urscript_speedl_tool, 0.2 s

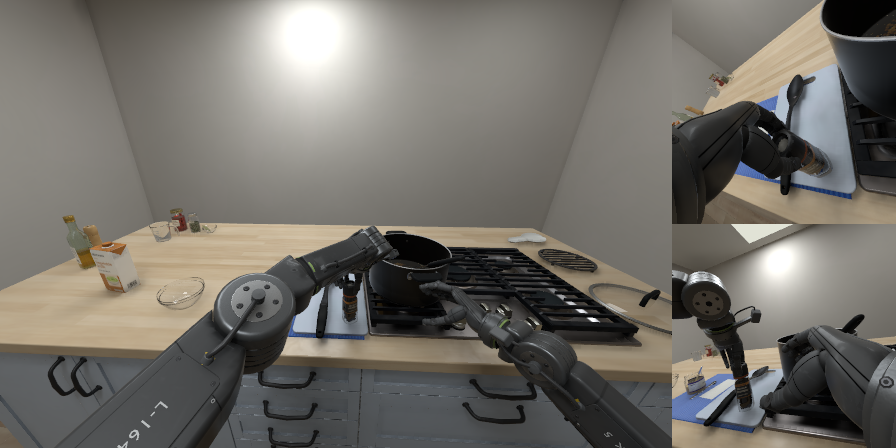R 206 355 414, -81 43 40, 19 -46 87, 66, tips 13 0 104, 17 79 106, 3 79 105, -11 79 103, -23 80 90. L 42 401 540, 1 100 -1, 51 -1 -86, 33, tips 13 -17 104, 17 -63 105, 3 -63 105, -10 -57 102, -23 -59 91. Camera 543, 0 36 93, 100 0 0

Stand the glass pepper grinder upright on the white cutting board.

speedl(in_tool([0.000, 0.000, 0.000, 0.00, 0.00, 0.00]), a=5) # right
rq_move(45) # right
set_thumb([0.000, 0.000, 0.000]) # right
set_index([0.000, 0.000, 0.000]) # right
set_middle([0.000, 0.000, 0.000]) # right
set_ring([0.000, 0.000, 0.000]) # right
set_little([0.000, 0.000, 0.000]) # right
speedl(in_tool([-0.002, 0.000, 0.002, 0.03, -0.01, 0.03]), a=5) # left
rq_move(197) # left
set_thumb([0.000, 0.000, 0.000]) # left
set_index([0.000, 0.000, 0.000]) # left
set_middle([0.000, 0.000, 0.000]) # left
set_ring([0.000, 0.000, 0.000]) # left
set_little([0.000, 0.000, 0.000]) # left
